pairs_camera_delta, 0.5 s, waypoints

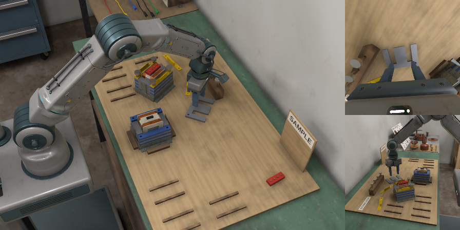R 95 -61 1463, -1 65 76, -46 67 -58, 47. Base. Camera 1138, -1 -66 -76

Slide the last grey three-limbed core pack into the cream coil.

position x=+3 y=+29 z=+38 rotation rx=+0.4 ry=-3.0 rz=-4.2 | base forward=+0 left=+0 turn_left=+0.0
